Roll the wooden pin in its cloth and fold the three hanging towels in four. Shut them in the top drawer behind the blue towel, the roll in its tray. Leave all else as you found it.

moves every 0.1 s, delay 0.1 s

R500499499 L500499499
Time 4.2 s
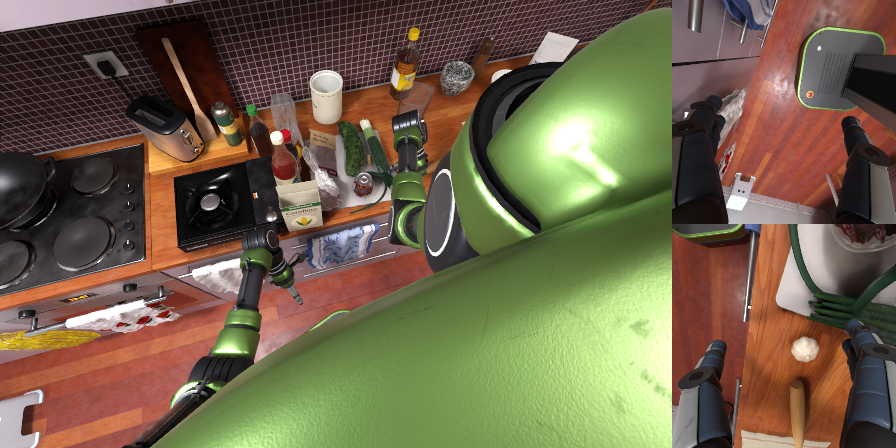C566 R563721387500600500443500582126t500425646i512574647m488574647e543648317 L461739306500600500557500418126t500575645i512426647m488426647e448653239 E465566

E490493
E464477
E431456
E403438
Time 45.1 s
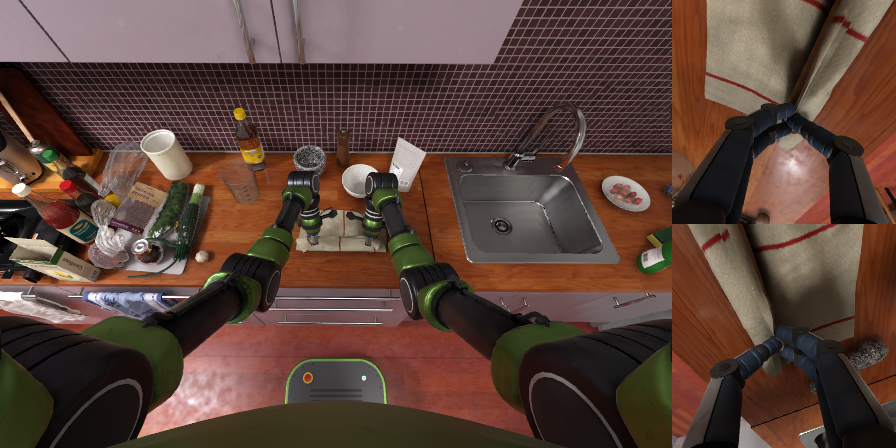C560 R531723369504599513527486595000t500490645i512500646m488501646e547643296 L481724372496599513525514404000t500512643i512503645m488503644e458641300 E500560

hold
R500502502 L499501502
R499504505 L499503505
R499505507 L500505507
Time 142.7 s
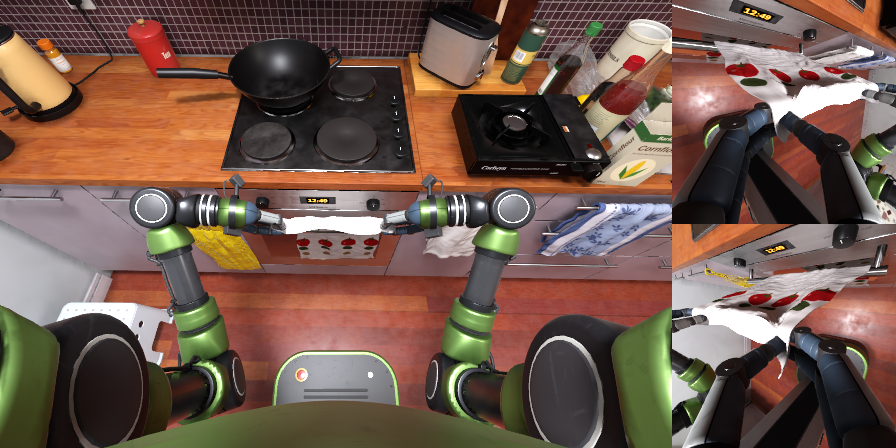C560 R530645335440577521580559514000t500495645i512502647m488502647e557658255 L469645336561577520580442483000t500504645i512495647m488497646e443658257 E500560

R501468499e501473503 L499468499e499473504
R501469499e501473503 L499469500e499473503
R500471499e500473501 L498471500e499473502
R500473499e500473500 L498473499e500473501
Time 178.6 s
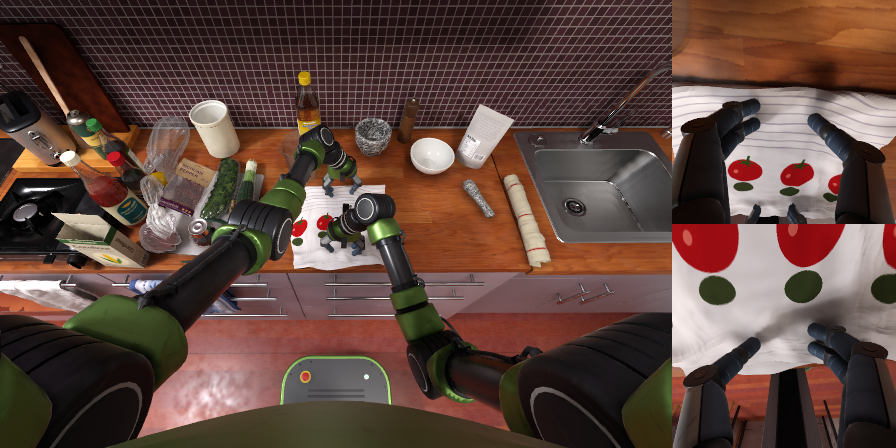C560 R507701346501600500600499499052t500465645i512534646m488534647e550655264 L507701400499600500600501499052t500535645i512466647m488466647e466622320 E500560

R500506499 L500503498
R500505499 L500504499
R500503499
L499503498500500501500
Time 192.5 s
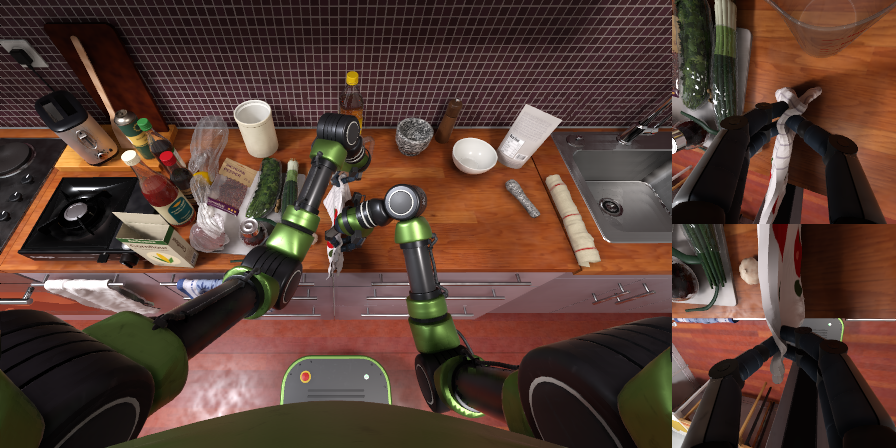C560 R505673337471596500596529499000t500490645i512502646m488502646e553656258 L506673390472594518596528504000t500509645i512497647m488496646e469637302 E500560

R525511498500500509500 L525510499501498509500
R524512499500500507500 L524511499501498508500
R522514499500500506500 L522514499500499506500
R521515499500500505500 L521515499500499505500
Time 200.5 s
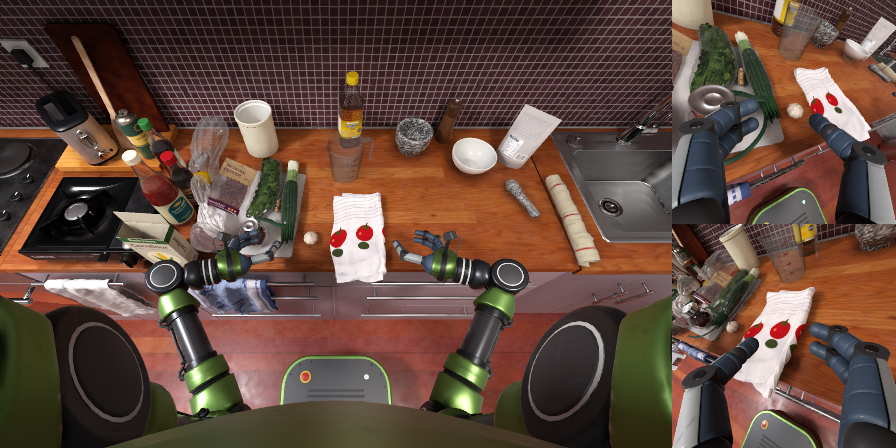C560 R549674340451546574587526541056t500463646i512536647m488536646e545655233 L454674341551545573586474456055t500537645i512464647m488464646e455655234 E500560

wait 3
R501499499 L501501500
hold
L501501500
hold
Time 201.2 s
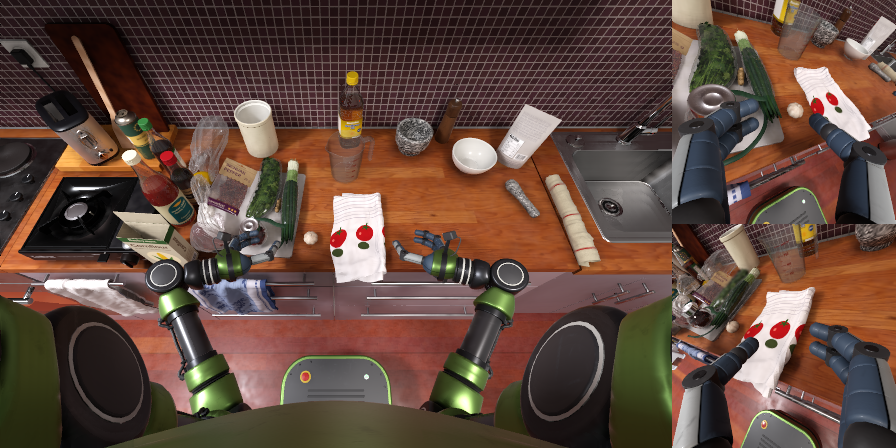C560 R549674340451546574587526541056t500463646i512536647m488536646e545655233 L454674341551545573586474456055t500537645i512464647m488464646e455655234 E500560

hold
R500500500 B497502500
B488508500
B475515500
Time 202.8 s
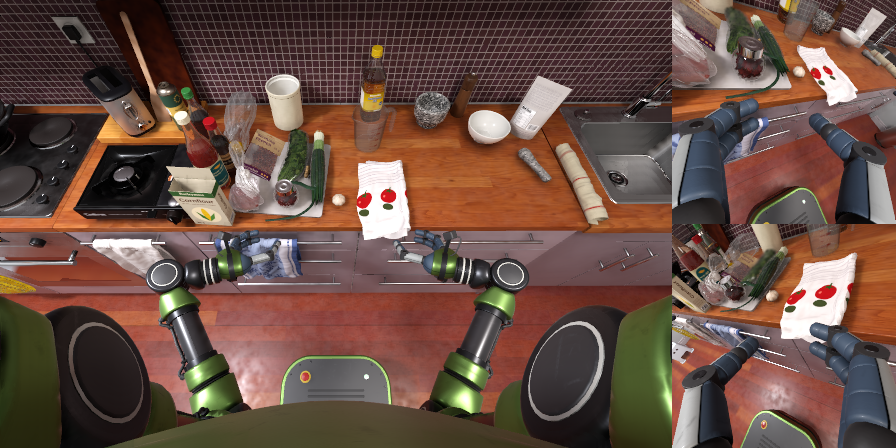C560 R549674339451546574587527541056t500463646i512536647m488536646e544655233 L453674341551546573586474457055t500537645i512464647m488464646e454655233 E500560

B499528500
B499533500
B500538500
B500542500
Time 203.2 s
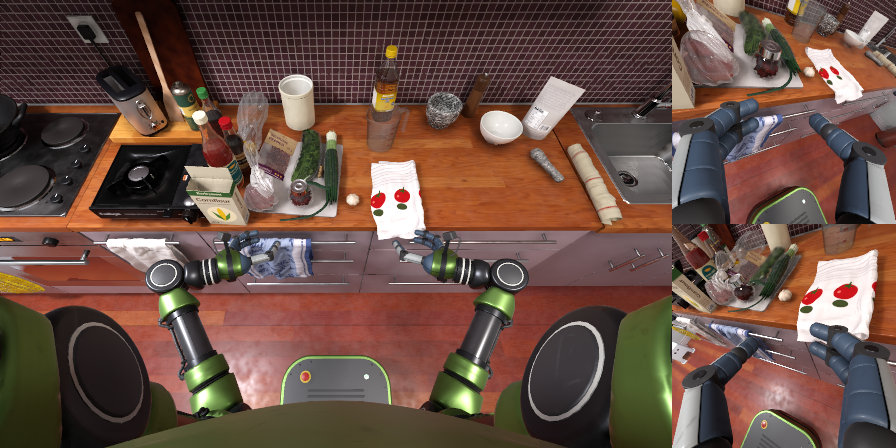C560 R549674340451546574587526541056t500463646i512536647m488536646e547655234 L454674341551545573586474456055t500537645i512464647m488464646e457655234 E500560

B500547499
B500551499
B500556500
B500559500
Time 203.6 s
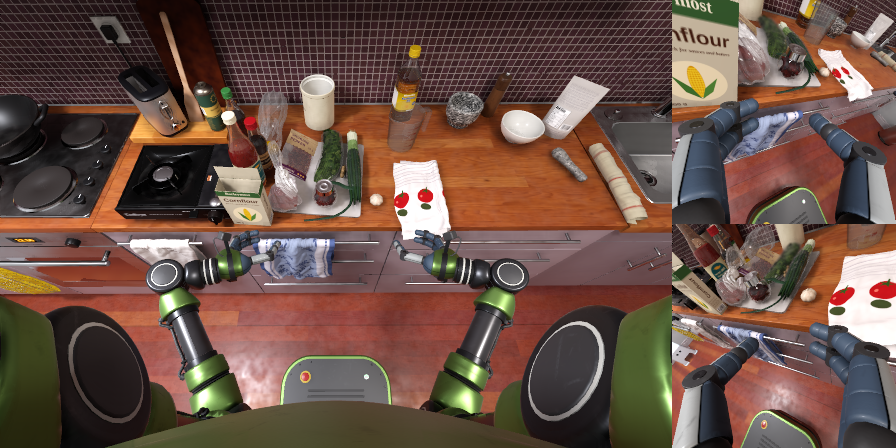C560 R549674340451546574587527541056t500463646i512536647m488536646e547655233 L454674341551546573586474457055t500537645i512464647m488464646e457655234 E500560

B500562500
B500565500
B500567500
B500568499
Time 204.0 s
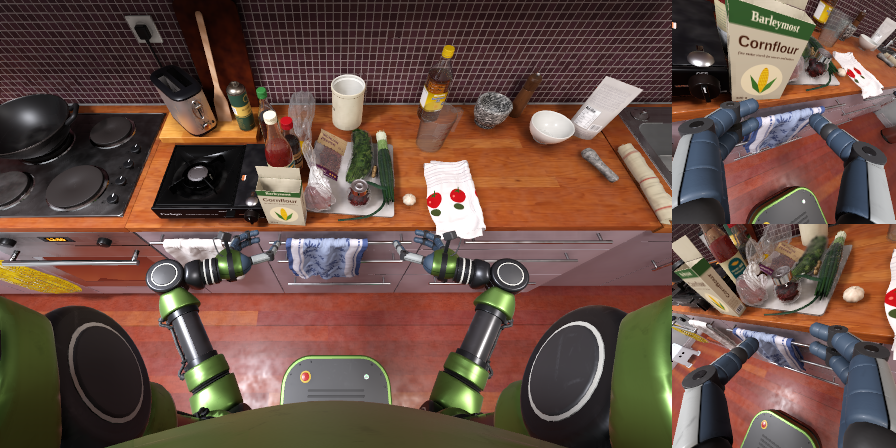C560 R549674340451546574587527541056t500463646i512536647m488536646e548655234 L454674341551545573586474456055t500537645i512464647m488464646e458655234 E500560

B500569499
B500570500
B500571500
B500570499
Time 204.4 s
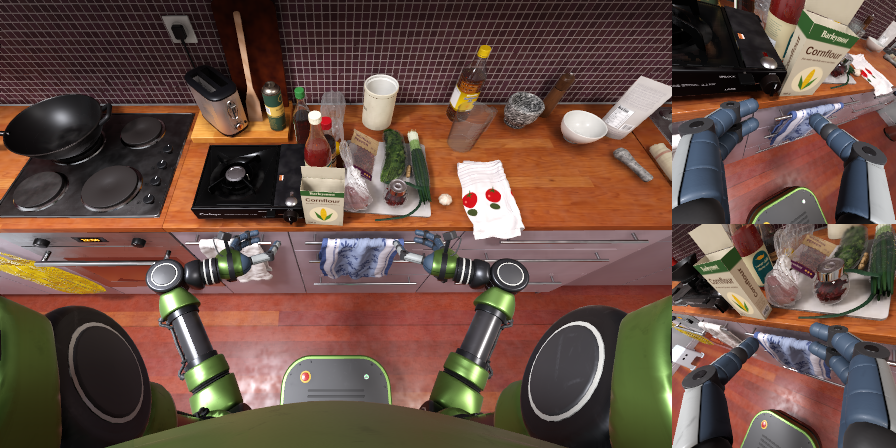C560 R549674340451546574587527541056t500463646i512536647m488536646e549655233 L454674341551545573586474456055t500537645i512464647m488464646e459655234 E500560

B500569499
B500567500
B500565500
B500562500
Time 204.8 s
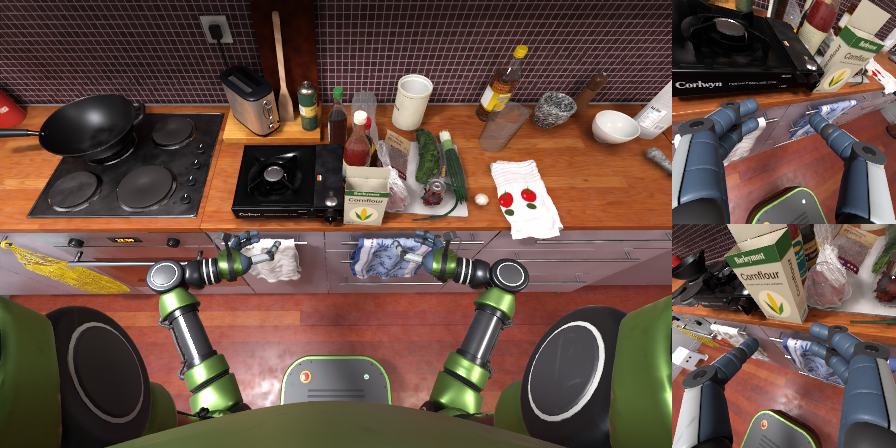C560 R550674340451546574587526541056t500463646i512536647m488536646e549655233 L454674341551545573586474456055t500537645i512464647m488464646e459655234 E500560

B500559500
B501556500
B501552499
B500547499
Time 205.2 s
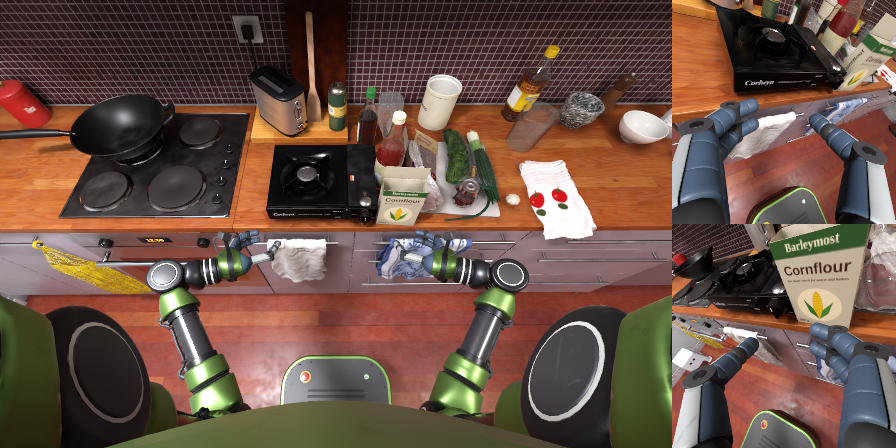C560 R550674340451546574587526541056t500463646i512536647m488536646e548655234 L454674341551545573586474456055t500537645i512464647m488464646e458655234 E500560

B499542500
B500538500
B500533500
B500527500
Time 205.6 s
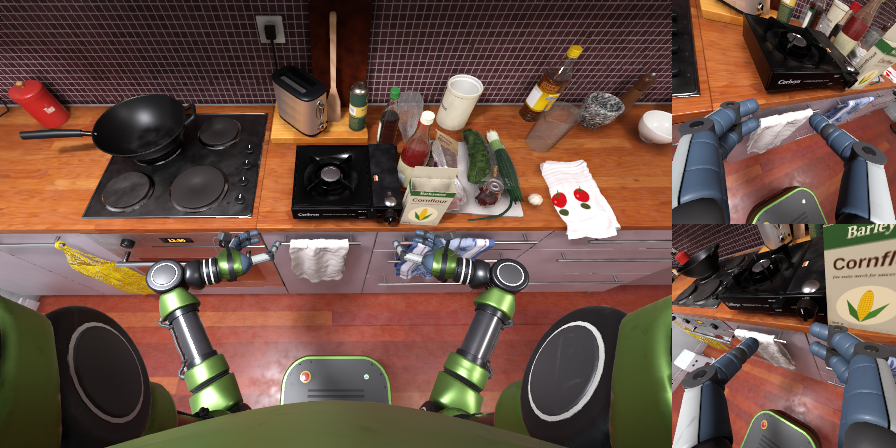C560 R550674340451546574587526541056t500463646i512536647m488536646e547655234 L454674341551545573586474456055t500537645i512464647m488464646e457655234 E500560

B500521500
B500515500
B500509500
hold
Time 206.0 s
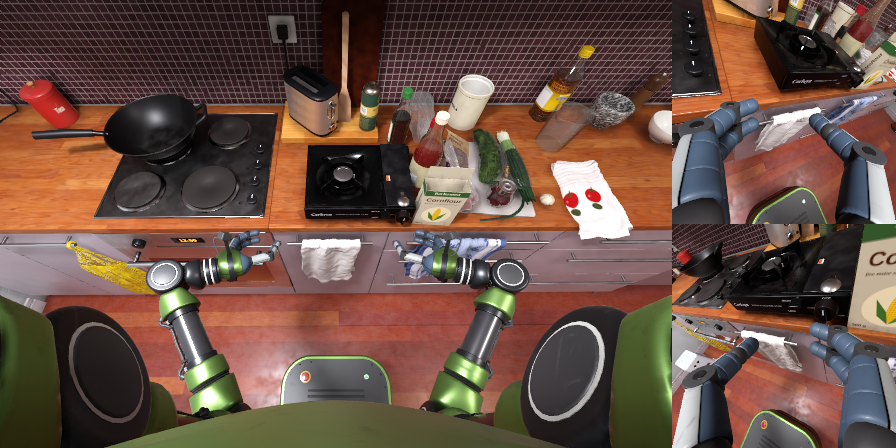C560 R550674340451546574587526541056t500463646i512536647m488536646e547655233 L455674341551545573586473456055t500537645i512464647m488464646e457655234 E500560

hold
hold
hold
hold
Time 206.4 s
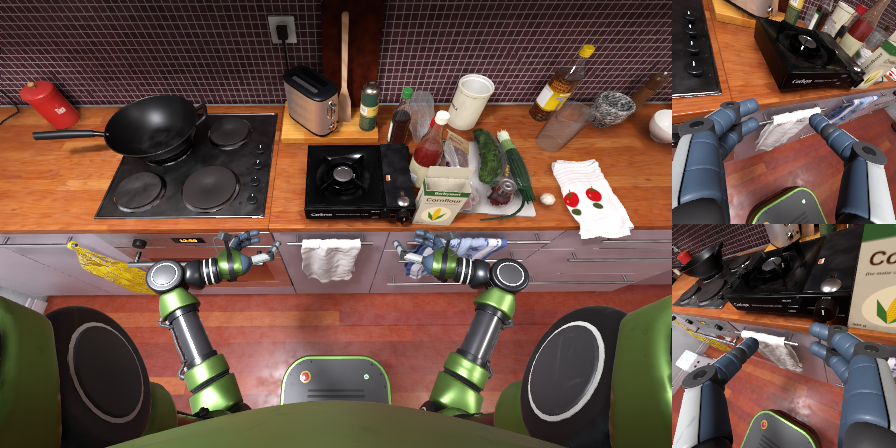C560 R549674340451546574587527541056t500463646i512536647m488536646e545655234 L454674341551545573586474456055t500537645i512464647m488464646e455655234 E500560

hold
hold
R500501499 L500501499
R501505499e500505500 L501504499e500505500
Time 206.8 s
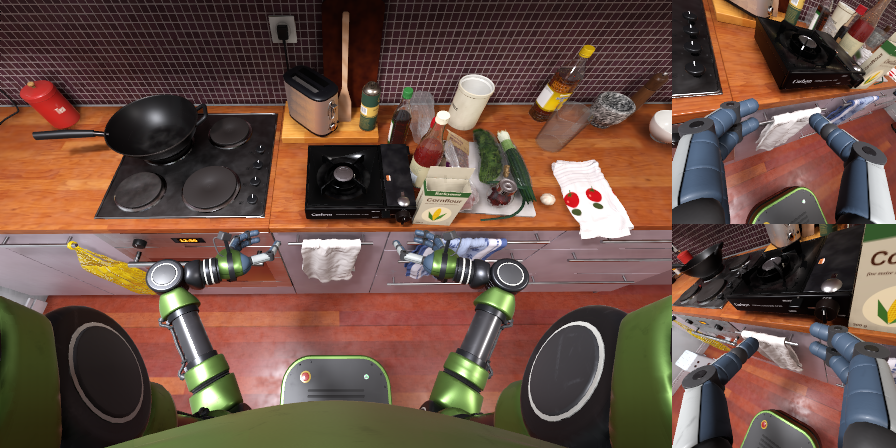C560 R550674340451546574587526541056t500463646i512536647m488536646e545655234 L454674341551545573586474456055t500537645i512464647m488464646e455655234 E500560

R500509499e500510500 L500509499e500510500
R500513499e500515500 L500513499e500515500
R500516499e500518500 L500517499e500518500
R500520499e500521500 L500520499e500521500
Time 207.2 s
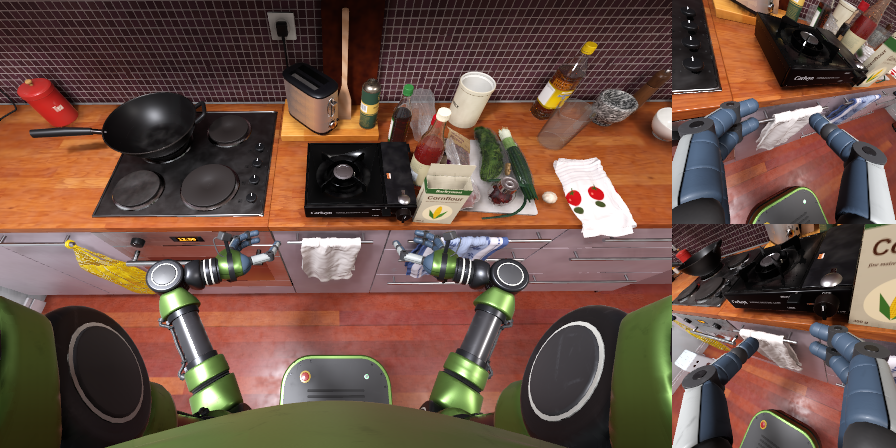C560 R549674340451546574587526541056t500463646i512536647m488536646e545655234 L454674341551545573586474456055t500537645i512464647m488464646e455655234 E500560

R500524499e500524500 L500524499e500524500
R500528499e500526500 L500528499e500526500
R500532500e500527500 L500532499e500527500
R500531500e500527500 L500531499e500527500
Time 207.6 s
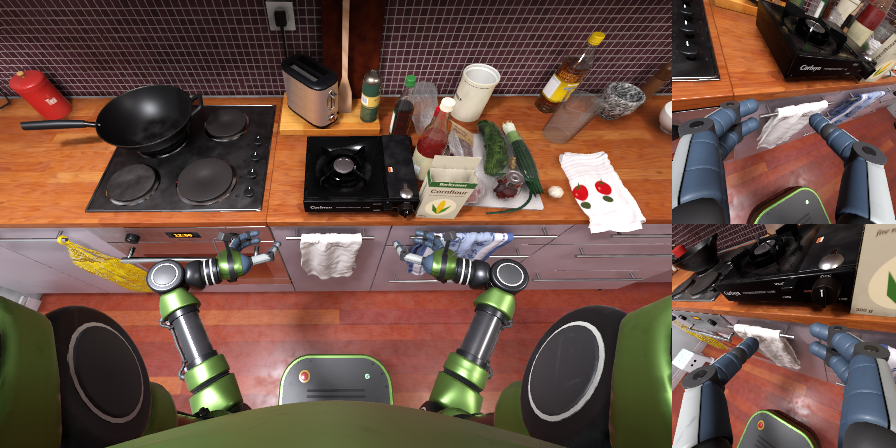C560 R550674340451546574587526541056t500463646i512536647m488536646e545654234 L454675341551545573586474456055t500537645i512464647m488464646e455654234 E500560

R500529499e500527500 L500530499e500527500
R500527499e500527500 L500527499e500527500
R500526499e500527500 L500526499e500527500
R500526499e500527500 L500525499e500527500
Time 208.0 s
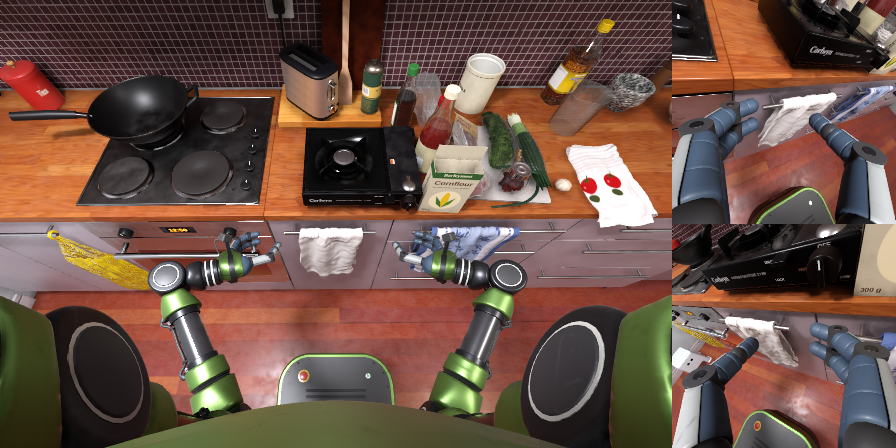C560 R550675340451546574587527541056t500463646i512536647m488536646e545654234 L454676341551545573586474456055t500537645i512464647m488464646e455654234 E500560

R500526499e500527500 L500526500e500527500
R500527499e500527500 L500527500e500527500
R500526499e500527500 L500526500e500527500
R500526499e500527500 L500526499e500527500
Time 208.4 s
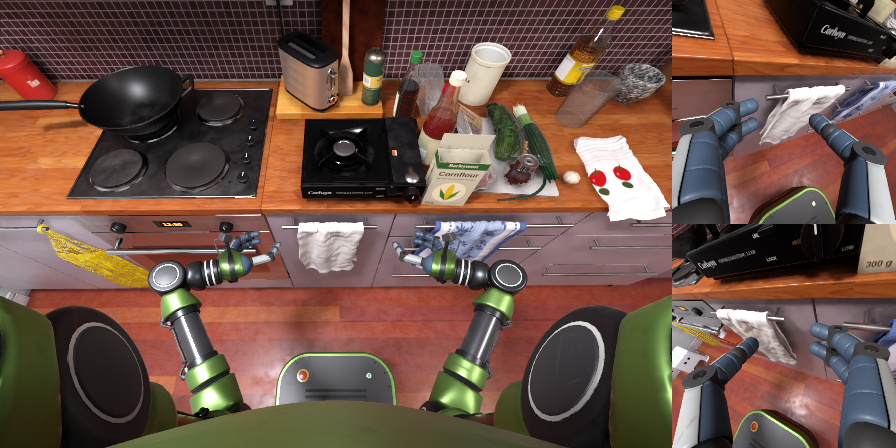C560 R550676340451546574587526541056t500463646i512536647m488536646e545654234 L454676341551545573586474456055t500537645i512464647m488464646e455654234 E500560

R500525500e500527500 L500525499e500527500
R500527500e500527500 L500527499e500527500
R500526500e500527500 L500527499e500527500
R500526499e500527500 L500526499e500527500
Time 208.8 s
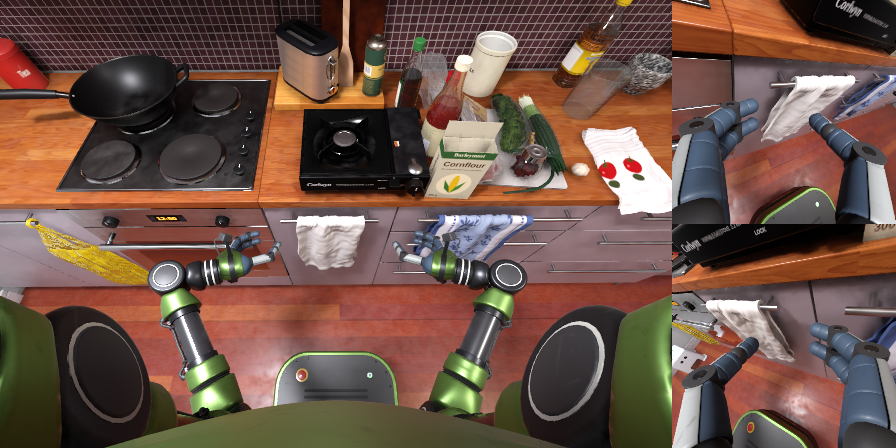C560 R550675340451546574587527541056t500463646i512536647m488536646e545654234 L454676341551545573586474456055t500537645i512464647m488464646e455654234 E500560

R500527499e500527500 L500527499e500527500
R500527499e500527500 L500526499e500527500
R500526499e500527500 L500526499e500527500
R500525499e500527500 L500525499e500527500
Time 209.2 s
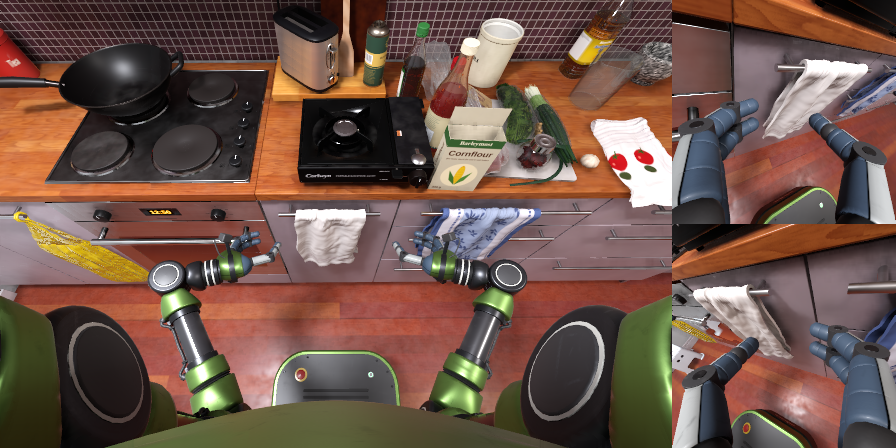C560 R550676340451546574587526541056t500463646i512536647m488536646e545654234 L454676341551545573586474456055t500537645i512464647m488464646e455654234 E500560

R500526499e500527500 L500527499e500527500
R500527499e500527500 L500527500e500527500
R500526499e500527500 L500526500e500527500
R500527500e500527500 L500526500e500527500
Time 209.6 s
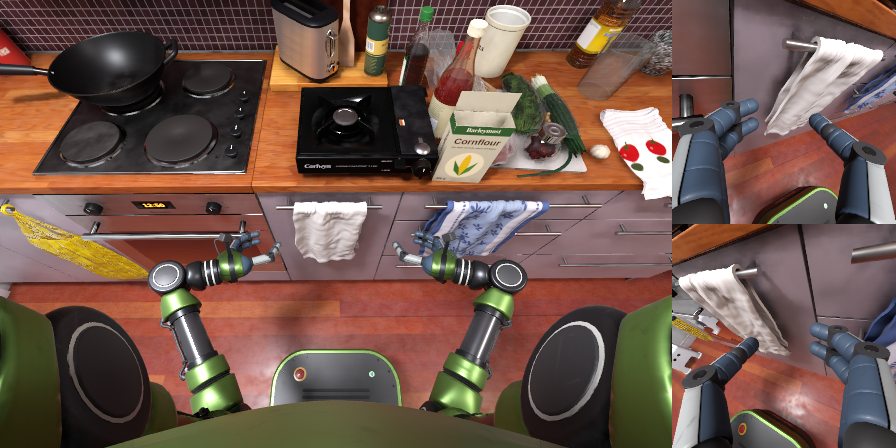C560 R550675340451546574587526541056t500463646i512536647m488536646e545654234 L454676341551545573586474456055t500537645i512464647m488464646e455654234 E500560

R500526500e500527500 L500526499e500527500
R500526500e500527500 L500527499e500527500
R500526499e500527500 L500527499e500527500
R500527499e500527500 L500527499e500527500
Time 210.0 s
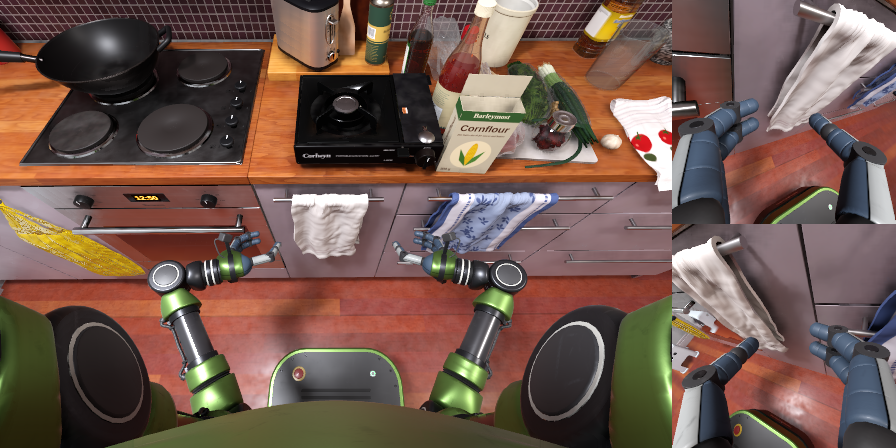C560 R550675340451546574587526541056t500463646i512536647m488536646e545654234 L454676341551545573586474456055t500537645i512464647m488464646e455654234 E500560

R500527499e500527500 L500527499e500527500
R500527499e500527500 L500526499e500527500
R500525499e500527500 L500525500e500527500
R500526500e500527500 L500526500e500527500
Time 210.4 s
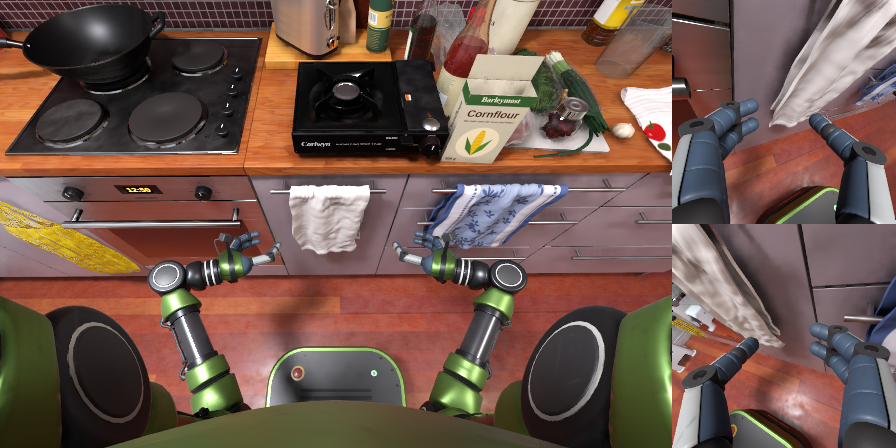C560 R550675340451546574587526541056t500463646i512536647m488536646e545654234 L454676341551545573586474456055t500537645i512464647m488464646e455654234 E500560

R500526500e500527500 L500526500e500527500
R500527500e500527500 L500527499e500527500
R500527499e500527500 L500526499e500527500
R500526499e500527500 L500527499e500527500
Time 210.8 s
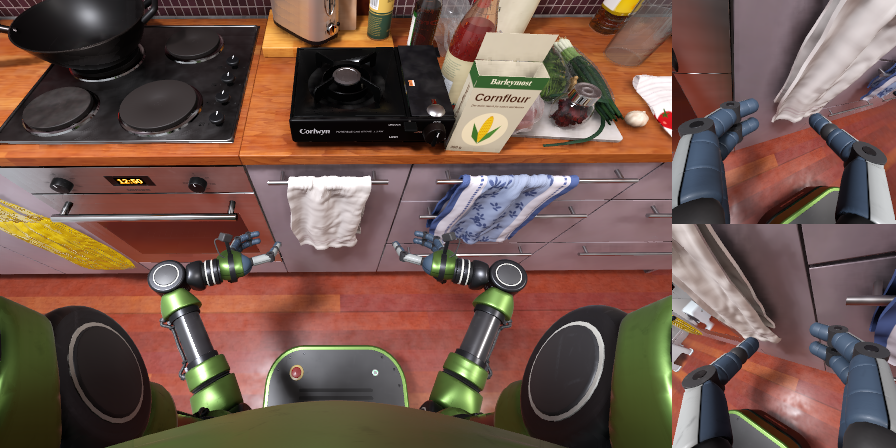C560 R550675340451546574587526541056t500463646i512536647m488536646e545655234 L454676341551545573586474456055t500537645i512464647m488464646e455655234 E500560

R500526499e500527500 L500526499e500527500
R500525499e500527500 L500525499e500527500
R500522500e500527500 L500522500e500527500
R500518500e500525500 L500518500e500525500
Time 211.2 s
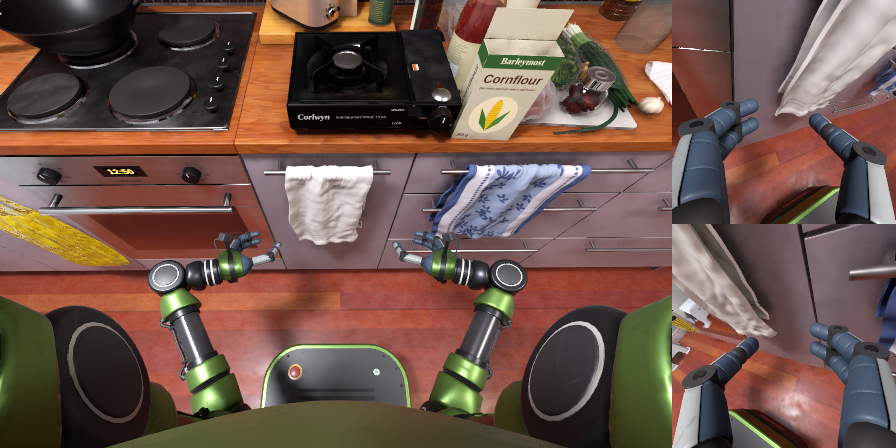C560 R550675340451546574587526541056t500463646i512536647m488536646e545655234 L454675341551545573586474456055t500537645i512464647m488464646e455655234 E500560

R500514500e500519500 L500514500e500519500
R500510499e500512500 L500510499e500513500
R500506499
hold
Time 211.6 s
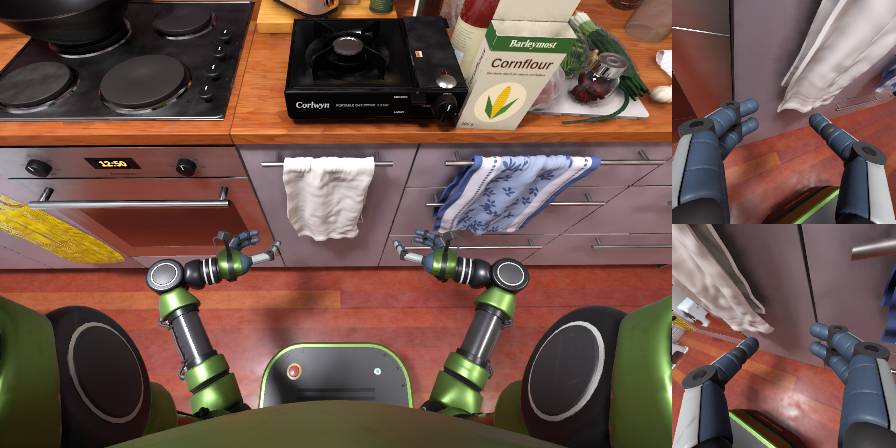C560 R550673340451546574587526541056t500463646i512536647m488536646e545655234 L454674341551545573586474456055t500537645i512464647m488464646e455655234 E500560

hold
hold
R495505501503499500500t500502500i500498500m500498500 L502506501503501500500t500499500i500502500m500501500
R490510503507498501500t500503500 L505511503507502499500t500497500m500502500
